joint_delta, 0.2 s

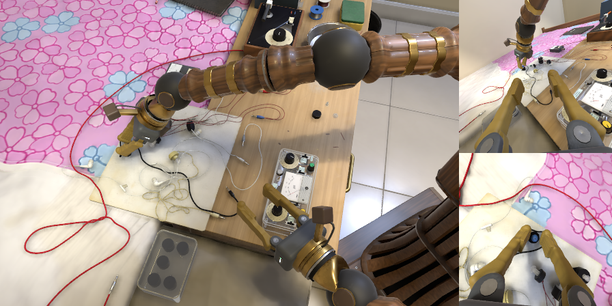R joints 103 13 -36 46 56 -27 151, 685 -551 41, 56 -27 -78, -43 -90 0, 18. L joints 86 -1 73 67 44 -16 40, 526 -253 128, 18 -98 -12, -98 -16 -11, 45. Torso joints 126. Camera 703 -27 731, -26 -47 -84, -88 48 0

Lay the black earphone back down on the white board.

R498499498498500501504505
